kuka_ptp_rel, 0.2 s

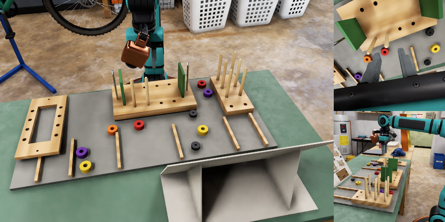R joints 1 -12 98 0 93 -1, 526 -12 226, 0 0 -100, 0 100 0, 34. Camera 1290 28 749, -72 2 -70, 4 100 -1

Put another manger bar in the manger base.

PTP_REL {A1 -5.07, A2 -0.24, A3 0.35, A4 -0.01, A5 -0.12, A6 5.07}
